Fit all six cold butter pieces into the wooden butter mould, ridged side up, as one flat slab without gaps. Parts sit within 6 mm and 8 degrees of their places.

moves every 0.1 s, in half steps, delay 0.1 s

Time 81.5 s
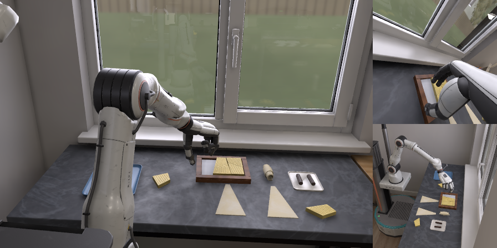C523 R515652532510599509570487570068t521522676i534611678m509611678r486557594l470555585e467550410

R460498478495458506500
R462498480497462506500
R468498483498466504500
R469498485498468504500
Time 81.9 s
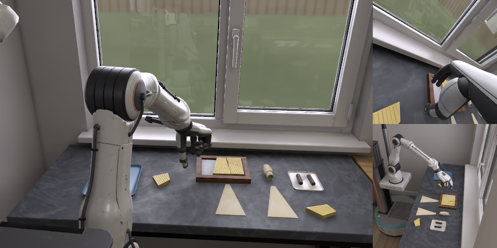C523 R505652527505600508545490589068t521522676i534611678m509611678r486557594l470555585e466548402

R469500485498470504500
R467498485496468504500
R466498482496468504500
R465498484496466502500
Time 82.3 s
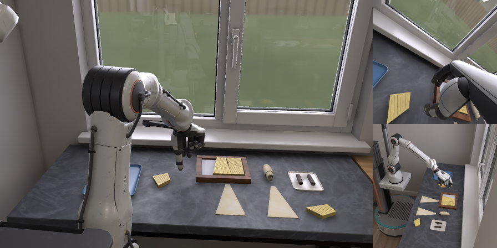C523 R498652524502600506523493597068t521522676i534611678m509611678r486557594l470555585e466547399

R464500482496464502500
R456500479496458504500
R448502479494452503500
R448508479494450501500
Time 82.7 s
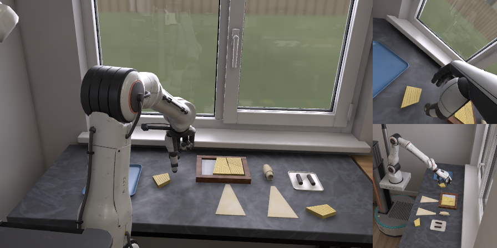C523 R489652520501600504493496600068t521522676i534611678m509611678r486557594l470555585e466546397

R452516479496454502500
R463526484496466504500
R479532490496480504500
R490524495
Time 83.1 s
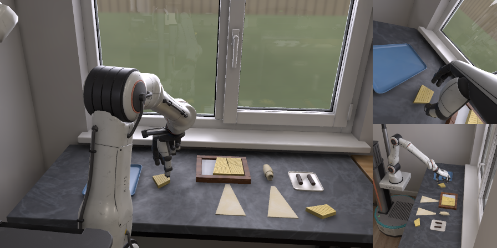C523 R480657516501600500464500593068t521522676i534611678m509611678r486557594l470555585e467547399

R496506498500498502500
hold
hold
R502514496
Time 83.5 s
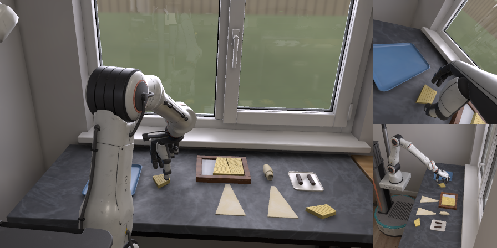C523 R479659516500600500462500593068t521522676i534611678m509611678r486557594l470555585e467547401

R502528496500498500500
R500534496
R500530498
R500526498
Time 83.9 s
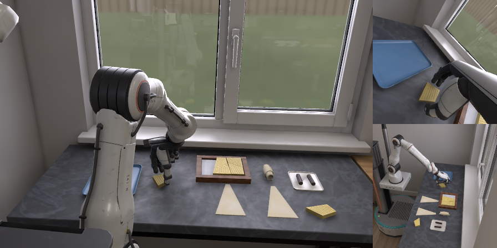C523 R479664516500600500461500592068t521522676i534611678m509611678r486557594l470555585e468548403

R500518498
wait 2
R500504498
hold
R500502498t500503500i500498500m499497500
R500498498t500505500i500495500m500495500
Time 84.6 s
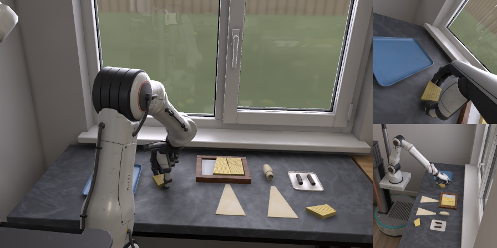C523 R479667516500600500461500592068t521522676i534611678m509611678r486557594l470555585e469549405

R500496498
R500494498t500504500i500496500m500495500
Rt500504500i500496500m500495500
Ri500496500m500495500
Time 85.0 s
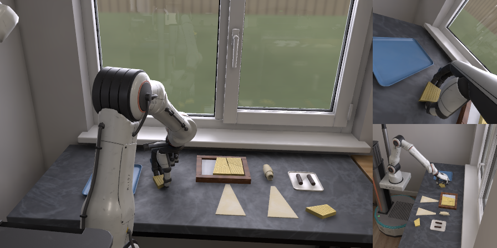C523 R479667516500600500461500592058t521527676i534606678m509605678r486557594l470555585e469549405

R500498498t500499500i500496500m500499500
Rt500503499i499500500m500499499r500500499l500500499
Rt501507499i499499500m500498499r500500496l501500496
R500496498
R500490498i500498500m500497500r500500496l501501496
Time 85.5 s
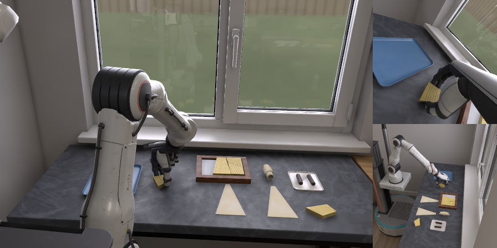C523 R479667516500600500461500592055t521527676i533604678m509603678r486557592l470555584e469549405

R500474498t500505500i500497500m500496500r500500496l501501496
R504458500m500496499r500500496
R519444510502504502500t499506500i500496500m500496499r500501496l500501497
R538438522502510502500i500496499m500496499r500501496l500501497
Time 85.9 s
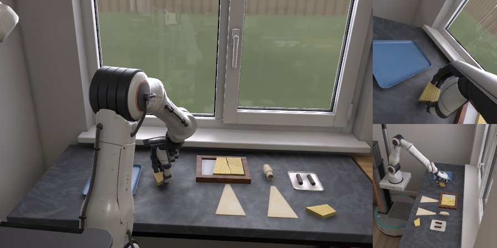C523 R480662516500600500461500592054t522528677i534604678m509603678r486557587l470556578e468548403

R566456539504518502500
R587478553506524503500t500507499r499501497l500501498
R597494558506528501500
R600496560508528501500
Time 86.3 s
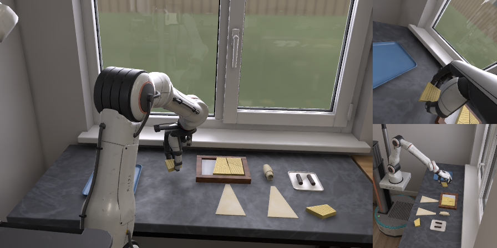C523 R493653524498600503473497596053t521528677i534602678m509602678r486558583l470558575e471549405

R599498558508528501500i500498500r500502499l500501499
R599498558508528499500
R585502553508524497500
R572510543508520497500
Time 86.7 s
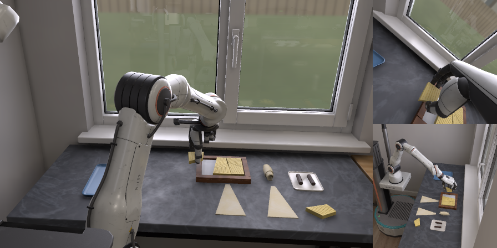C523 R515652538498600507494493600052t521529677i534603678m509602678r486560582l469559574e479554415

R549520529506514497500
R525524515504508496500
R508516505504504498500
hold
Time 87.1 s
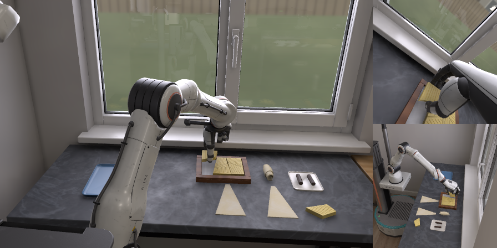C523 R526656545500599510505490599052t521529677i534603678m509602678r486560581l469559574e484559421

hold
R498498500500500498500
hold
hold
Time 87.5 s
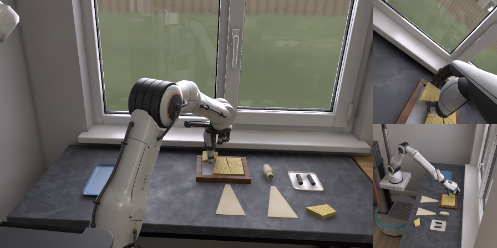C523 R527656545500599512505488599052t521529677i534603678m509602678r486560581l469559574e484559421

R498502500500496500500
R498506500500492500500
R500514500
R500520498
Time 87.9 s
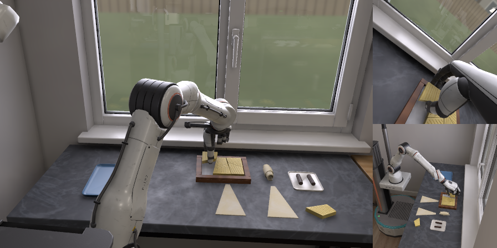C523 R526657545500599511502489599052t521529677i534603678m509602678r486560581l469559574e484560422

R498520498
R500514498
hold
hold
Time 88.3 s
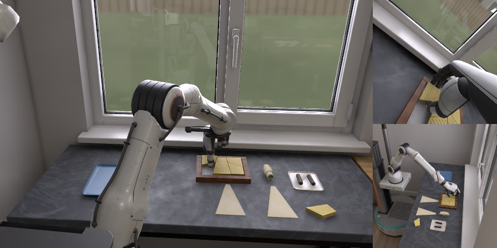C523 R526662546500599511502489599052t521529677i534603678m509602678r486560581l469559574e485561423

hold
hold
R498496500500498500500
R498496500500496500500
hold
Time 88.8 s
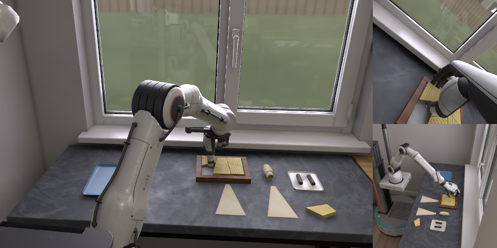C523 R526662546500599511501489599052t521529677i534603678m509602678r486560581l469559574e485561423

R500500498
hold
hold
hold
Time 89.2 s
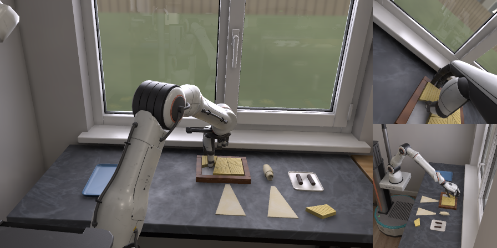C523 R526662546500599511500489599052t521529677i534603678m509602678r486560581l469559574e485561424

R502496498
hold
R502498498
R502498498
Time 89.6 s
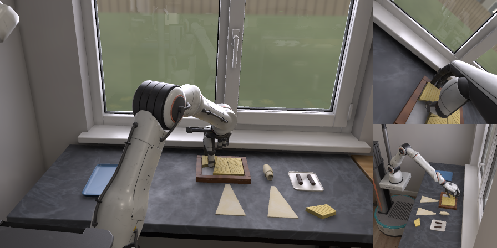C523 R527662546500599511500489599052t521529677i534603678m509602678r486560581l469559574e485561424

hold
hold
R498498498
R496498498
hold
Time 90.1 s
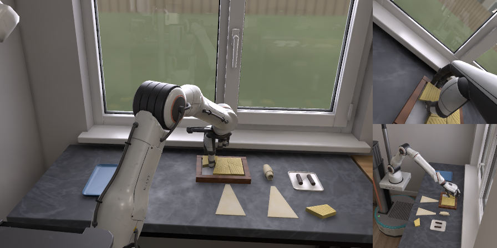C523 R527662546500599511500489599052t521529677i534603678m509602678r486560581l469559574e486561424

hold
hold
R500498500t501503500i500498500m500498500
Rt501500500i500499500m500499500
Rt500499500i500501500m500501500
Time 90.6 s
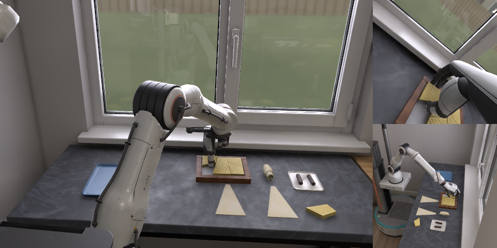C523 R527662546500599511500489599053t521529677i534603678m509602678r486560581l469559574e486561424

Rt500499500i500502500m500502500
Rt499498500i500503500m500503500
Rt500497500i500503500m500503500
Ri500503500m500504500r500498504l500499502
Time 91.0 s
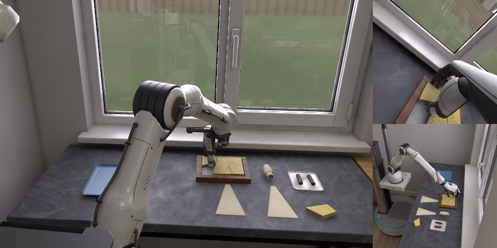C523 R527662546500599511500489599057t521527677i534605678m509604678r486560581l469559574e486561424

Rr500497505l501496505
Rr500496506l501497505
Rr500497505l500499503
R498496498t500501500r500500503l501500502
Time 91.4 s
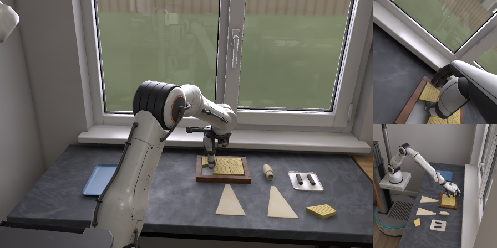C523 R527662546500599511500489599062t521524677i534608678m509608678r486556587l469556579e486561424

Rr500500503l501500502
R500488498r500500503l501500502
R500476498r500500503l500500503
R511460489500498500500
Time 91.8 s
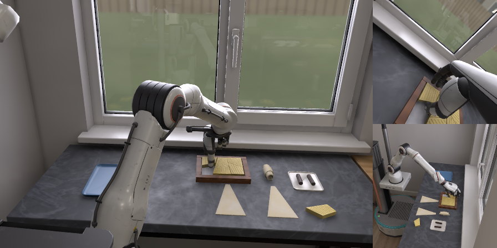C523 R527660546500599511500489599061t522525677i534608678m509608678r486556591l470556581e485561423

R529454473r500501502l500500503
R555460453498496500500
R577480433496494500500
R594494421496494502500
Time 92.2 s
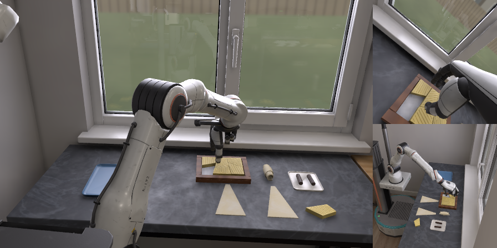C523 R535652538500599511498489599061t522525677i534608678m509608678r486557594l469556584e486559419

R599498416496494502500
R597500415496492500500
R597502415496492500500
R599502416494494499500
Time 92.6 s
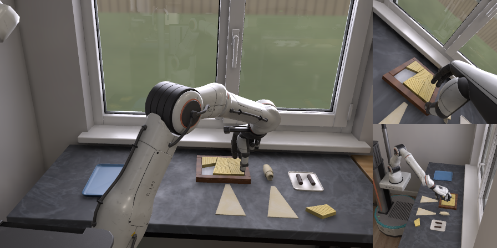C523 R556652520500600509492491599061t522525677i534608678m509608678r486557594l469556585e494559414

R597500417494494499500
R595500417494494499500
R597500415494492499500
R597500417494492499500
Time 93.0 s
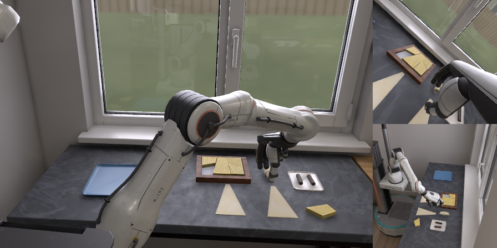C523 R578652502499600506487494599061t522525677i534608678m509608678r486557594l469556585e504563410

R597500415494494499500
R595502417496494500500
R595500417496494500500
R588506421494494499500
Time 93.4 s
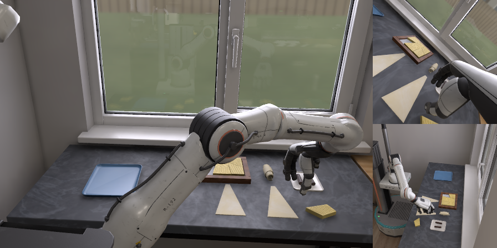C523 R599652484499600503482497598061t522525677i534608678m509608678r486557594l469556585e517572407

R578514429496494500500
R558524448496496498500
R533534469
R511528489
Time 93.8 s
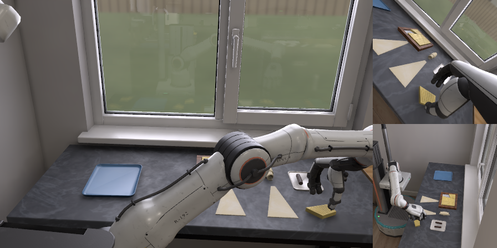C523 R615656470500600501478499598061t522525677i534608678m509608678r486557594l469556585e530585404

R500514498
hold
hold
hold
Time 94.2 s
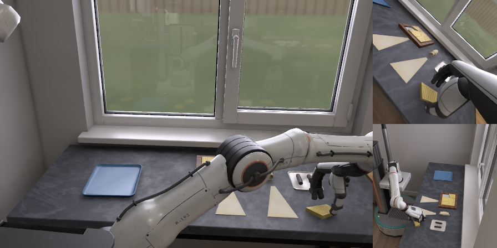C523 R615659469500600500478500598061t522525677i534608678m509608678r486557594l469556585e531587404

hold
hold
R496496502
hold
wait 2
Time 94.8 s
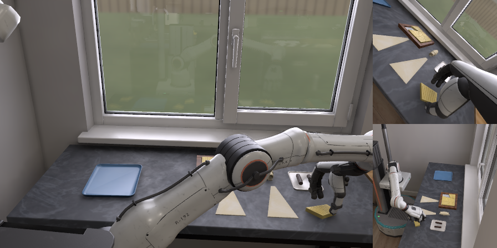C523 R615659470500600500478500598061t522525677i534608678m509608678r486557594l469556585e531586404

R498508498
R498520498500498500500
R498528498
R498528500
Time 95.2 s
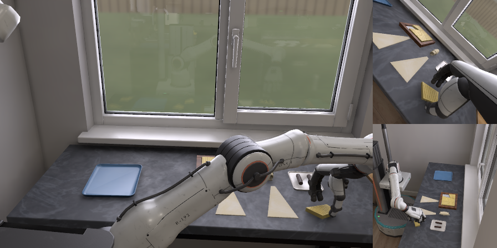C523 R615662469500600500477500597061t522525677i534608678m509608678r486557594l469556585e531587404

R498524500
R498518500
hold
R498504498
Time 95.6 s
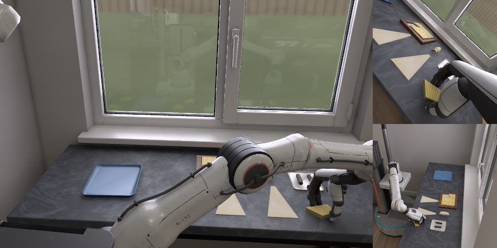C523 R615667470500600500477500597061t522525677i534608678m509608678r486557594l469556585e532588404

hold
Ri499500500m499500500
R498502498t500503500i499496500m499497500
R498500498t500506500i500494500m500494500
R498496498
Rt500506500i500494500m500494500
R498496500t500505500i500494500m500494500
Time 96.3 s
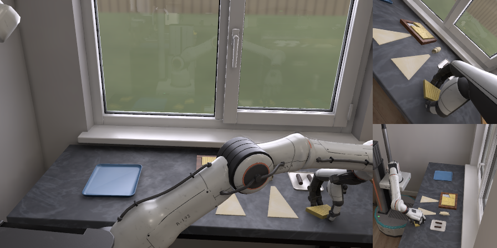C523 R615666469500600500477500597051t522530677i534602678m509602678r486557594l469556585e532588404

Rt500505500i500494500m500494500
Rt500501500i500494500m500494500
Rt500504499i500498499m500499499
Rt500508498i499498499m500498498r500501496l501500497
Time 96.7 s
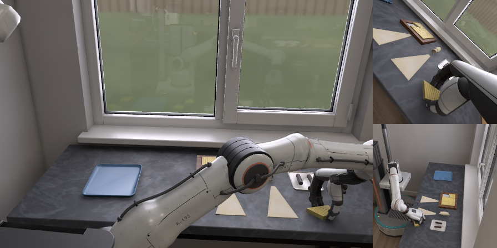C523 R615666470500600500477500597044t522531677i534597679m509597679r486557594l469556585e532588404

Rr500500496l501501496
Rt500509498i499496499m500496499r500500496
R498494498t500507499r500500496l501501496
R498488498
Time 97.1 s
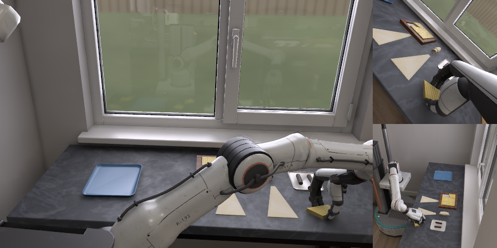C523 R615666470500600500477500597042t521534676i533598678m509598678r486557590l470557581e532588404

R498472500r500500496l500501497
R494454503500504500500r499501496l500500497
R474438515502516500500
R453436529502528500500t501507499r499501497l500501497
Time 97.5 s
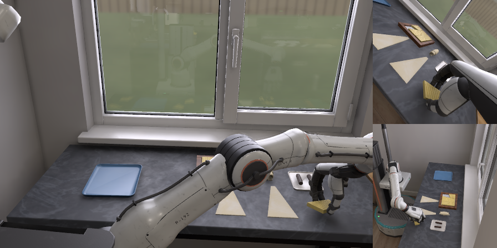C523 R614659470500600500480500598042t521534677i533597678m509597678r486557585l470557577e531586404

R436456538502538500500
R430482541502542500500r500502498
R425496545502546500500
R419496550502550498500
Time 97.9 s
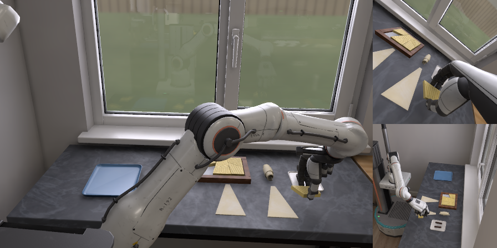C523 R601652479499600502510499600042t522534677i533597678m509597678r486559582l469559574e515568403

R412494553504552496500
R425494545504544496500
R438496536502536498500
R444498535500534498500
